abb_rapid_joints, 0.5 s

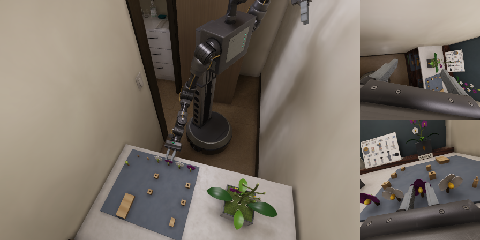R joints -18 6 55 88 6 -3 19, 229 -764 56, 47 -87 -14, -88 -48 0, 27. L joints 166 2 -112 87 -48 40 -152, 459 -57 731, 56 -31 -77, 8 -90 43, 110. Torso joints 867. Base. Camera 656 -996 1096, -46 39 -80, 70 71 -6
T_ROB_R: MoveAbsJ [-17.9,6.0,54.7,88.5,5.7,-3.2,18.7], vmax, fine, tool0;
T_ROB_R: g_MoveTo 27.1;
T_ROB_L: MoveAbsJ [165.7,2.2,-111.9,86.8,-48.3,40.3,-152.3], vmax, fine, tool0;
T_ROB_L: g_MoveTo 110.0;
Set_torso [866.8];
Set_base [0.0,0.0,0.0];

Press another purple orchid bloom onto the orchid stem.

T_ROB_R: MoveAbsJ [-17.9,6.1,54.7,88.2,5.7,-3.2,18.7], vmax, fine, tool0;
T_ROB_R: g_MoveTo 2.7;
T_ROB_L: MoveAbsJ [165.7,2.1,-111.9,86.7,-48.3,40.4,-152.3], vmax, fine, tool0;
